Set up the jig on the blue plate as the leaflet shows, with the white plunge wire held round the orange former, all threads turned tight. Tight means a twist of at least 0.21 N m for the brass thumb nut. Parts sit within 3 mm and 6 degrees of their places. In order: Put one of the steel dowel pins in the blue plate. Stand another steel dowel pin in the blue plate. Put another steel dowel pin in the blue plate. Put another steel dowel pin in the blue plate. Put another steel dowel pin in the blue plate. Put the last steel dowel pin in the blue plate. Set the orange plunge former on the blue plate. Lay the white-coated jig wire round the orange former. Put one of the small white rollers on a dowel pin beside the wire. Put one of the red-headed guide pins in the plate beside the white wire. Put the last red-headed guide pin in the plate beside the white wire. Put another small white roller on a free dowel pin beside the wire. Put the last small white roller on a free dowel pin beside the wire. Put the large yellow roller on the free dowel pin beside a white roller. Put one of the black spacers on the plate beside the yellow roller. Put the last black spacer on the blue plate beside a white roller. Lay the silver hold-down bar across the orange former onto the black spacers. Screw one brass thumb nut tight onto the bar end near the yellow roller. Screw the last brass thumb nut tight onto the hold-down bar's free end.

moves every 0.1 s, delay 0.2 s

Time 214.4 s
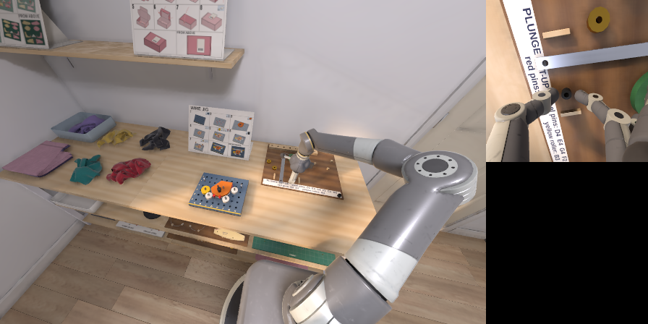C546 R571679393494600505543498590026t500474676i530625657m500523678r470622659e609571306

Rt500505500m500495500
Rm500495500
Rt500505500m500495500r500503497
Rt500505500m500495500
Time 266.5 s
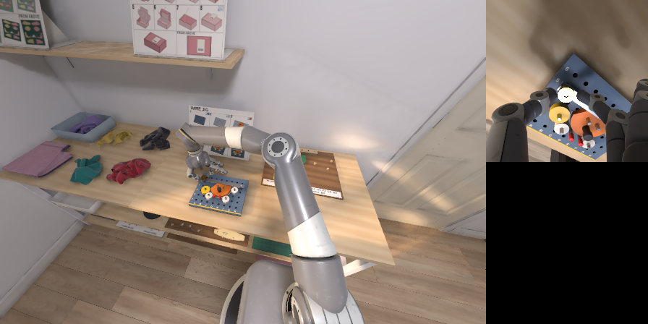C546 R448670388503600502576496565035t500470676i530617664m500528679r470619662e531582340

R499500499500452500500r500504497e505501501
R500500500500452500500i500505496
R501500500500451500500i500505496r500502498
R501499500500451500500r500502498e506501501
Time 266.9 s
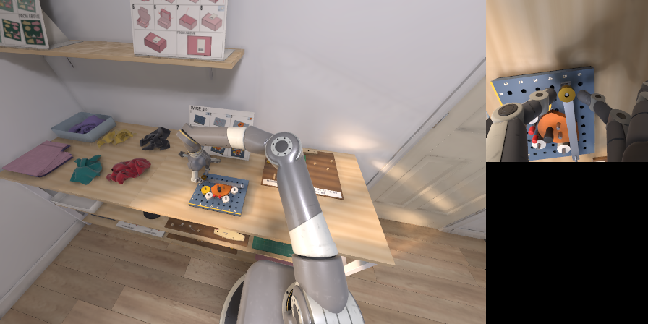C546 R448670388501600504520496598035t500470676i530621660m500528679r470623659e533582340

R500500500500452500500
R500500500499454500500r500503497e504504502
R500500500500454500500
R501500500500454500500
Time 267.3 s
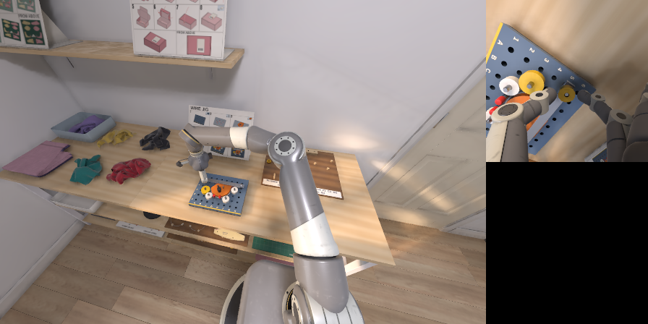C546 R447669388498600503449496586035t500470676i530623658m500528679r470622659e535583341

R501500500500454500500e502504502
R500500500500454500500r500504496
R500500500500455500500
R500499500500456500500e499503501
